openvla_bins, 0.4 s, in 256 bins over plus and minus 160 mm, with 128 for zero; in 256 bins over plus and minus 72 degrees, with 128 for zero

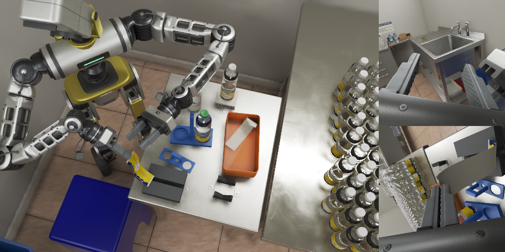R -213 101 1245, 75 56 35, -50 13 85, 1. L -162 46 1126, -67 67 -32, -68 -37 64, 60. Base. Camera 1393, 0 -43 -90

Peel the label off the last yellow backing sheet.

121 119 70 130 129 141 0 118 137 123 128 128 128 138 128 128 128
